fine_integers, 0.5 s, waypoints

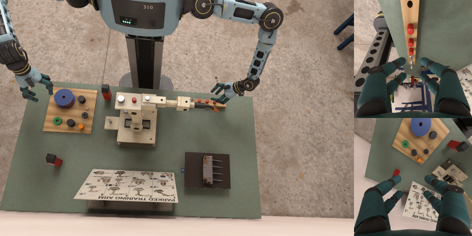R 391 -378 353, 21 15 -97, -57 82 0, 45, tips 19 -31 131, 19 30 131, -19 30 131, -19 -30 131. L 231 407 135, 1 -58 -81, 100 1 0, 27, tips 18 22 131, 19 -22 131, -19 -22 131, -19 22 131. Base. Camera 797 96 1325, -33 9 -94, -5 99 11
39068,-37769,35277,-8709,27560,1131,4506,1858,-3078,13133,1857,3048,13068,-1857,3048,13068,-1857,-3046,13118,23117,40686,13544,18566,18689,-5974,2744,1849,2197,13104,1857,-2167,13053,-1857,-2187,13095,-1857,2170,13112,0,0,0

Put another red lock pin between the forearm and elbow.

39085,-37772,35258,-8708,27561,1138,4513,1858,-3022,13060,1857,3085,13073,-1857,3086,13072,-1857,-3108,13073,22535,42052,8851,18671,18798,-5856,2712,1850,2236,13055,1857,-2159,13050,-1857,-2192,13090,-1857,2146,13095,0,-10,-2
